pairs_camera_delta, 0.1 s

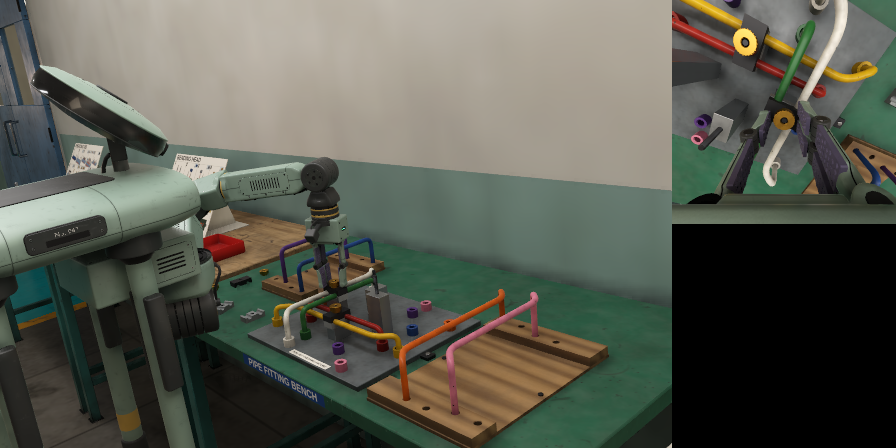R -5 125 1582, 12 96 26, -89 -1 47, 34. Base. Camera 652, -13 -95 -27

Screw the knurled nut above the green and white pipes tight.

position x=-1 y=-1 z=+0 rotation rx=-3.1 ry=-21.7 rz=-6.1
